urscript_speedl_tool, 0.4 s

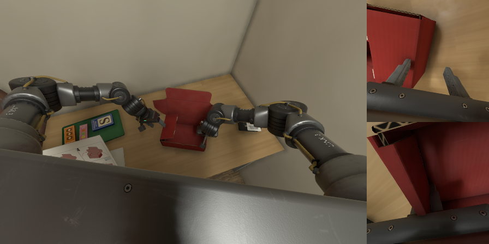R 132 765 349, 4 97 25, -99 1 14, 9. L -146 691 374, 38 92 1, -91 38 16, 70. Base. Head 8 60. Camera 1565, 0 87 50, 100 0 0

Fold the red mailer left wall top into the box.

speedl(in_tool([0.000, 0.000, 0.000, 0.00, 0.00, 0.00]), a=5) # right
rq_move(237) # right
speedl(in_tool([0.000, -0.081, 0.042, -0.09, 0.05, -0.02]), a=5) # left
rq_move(139) # left
set_base([0.000, 0.000, 0.000])
set_head([0.00, 0.00])
